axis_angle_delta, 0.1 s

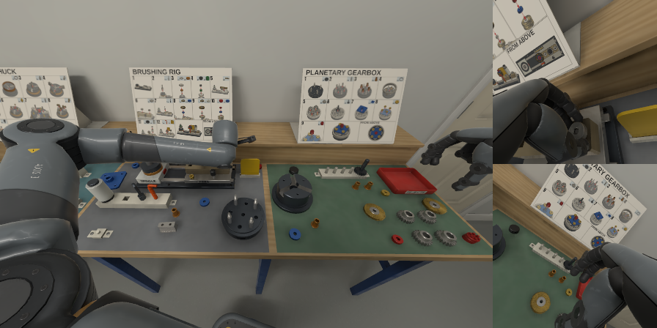R 500 -340 1144, 0 0 -100, 99 17 0, 62, tips 17 7 124, 27 86 125, 6 86 125, -13 40 67. L 604 238 953, 0 0 -100, -79 -62 0, 23, tips 17 -25 124, 25 -65 125, 6 -64 125, -13 -40 66. Base. Head 15 42. Camera 131 22 1401, 72 19 -67, 26 -97 0

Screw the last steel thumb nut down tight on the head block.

right position: 0.0 0.0 0.0; gripper: 6.3; thumb: 0.0 0.0 0.0; index: 0.0 0.0 0.0; middle: 0.0 0.0 0.0; ring: 0.0 0.0 0.0
left position: 0.0 0.0 -0.1; rotation: 0.00 -0.02 -1.00 28.4; gripper: 0.7; thumb: 0.1 -1.0 -0.2; index: 0.0 0.4 -0.2; middle: 0.0 0.2 -0.3; ring: 0.0 0.0 -0.2
base: 0.0 0.0 0.0
